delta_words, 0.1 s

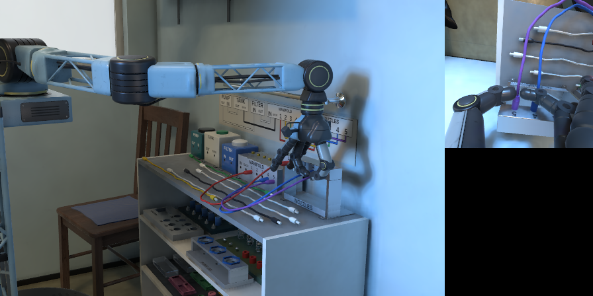R 239 374 1365, 1 100 0, -54 0 84, 5, tips 0 -17 158, 30 119 161, 0 12 159, -30 118 163. Camera 491, 0 21 98, 100 0 0

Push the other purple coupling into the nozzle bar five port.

R right 0 tipaway 0 open 12t500496500i500505496m500507501r500507494
